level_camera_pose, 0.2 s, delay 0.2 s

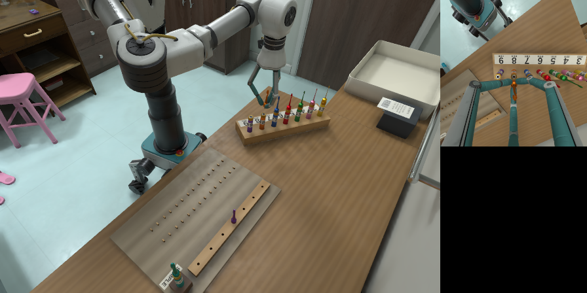R 146 560 709, 0 100 0, 98 0 -22, 10, tips 0 -10 199, 10 6 199, -11 6 199. Base. Camera 724, -1 74 67, 100 1 0
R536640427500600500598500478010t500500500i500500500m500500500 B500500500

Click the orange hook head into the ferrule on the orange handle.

R537641428501600500597499478008t500517493i475487488m525487488
